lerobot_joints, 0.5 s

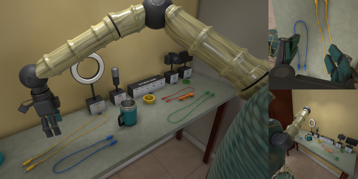R joints 121 -2 55 80 -49 -66 -1, 756 207 172, -1 0 -100, 89 -45 0, 75. Torso joints 641. Base. Camera 162 316 624, 61 -61 -51, -72 -69 -4
{"j1.pos": 121.0, "j2.pos": -1.7, "j3.pos": 54.7, "j4.pos": 80.0, "j5.pos": -49.0, "j6.pos": -66.0, "j7.pos": -0.6, "grip.pos": 67, "t1.pos": 641.5, "forward.pos": 0.0, "left.pos": 0.0, "turn_left.pos": 0.0}

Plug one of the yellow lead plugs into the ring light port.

{"j1.pos": 110.1, "j2.pos": -11.1, "j3.pos": 57.7, "j4.pos": 60.8, "j5.pos": -53.1, "j6.pos": -71.0, "j7.pos": -26.5, "grip.pos": 67, "t1.pos": 641.2, "forward.pos": 0.2, "left.pos": 0.0, "turn_left.pos": 0.0}
